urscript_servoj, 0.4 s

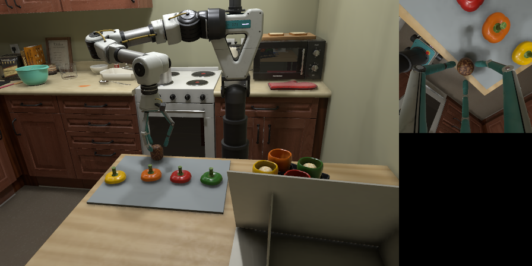R joints 56 78 -73 137 73 -84 139, 382 -326 68, 0 0 -100, 18 -98 0, 57, tips 0 -35 199, 30 17 200, -31 18 199. Torso joints 454. Base. Camera 1356 -89 544, -91 -7 -40, -5 100 -4
servoj([0.9760, 1.3636, -1.2767, 2.3960, 1.2732, -1.4659, 2.4186])
rq_move(172)
set_thumb([0.000, -0.035, 0.199])
set_index([0.030, 0.017, 0.200])
set_middle([-0.031, 0.018, 0.199])
set_torso([0.454])
set_base([0.000, 0.000, 0.0000])

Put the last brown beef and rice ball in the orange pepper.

servoj([0.9466, 1.3577, -1.2942, 2.3828, 1.2313, -1.4371, 2.4186])
rq_move(181)
set_thumb([0.000, -0.033, 0.199])
set_index([0.028, 0.016, 0.199])
set_middle([-0.027, 0.016, 0.199])
set_base([0.000, 0.000, 0.0001])
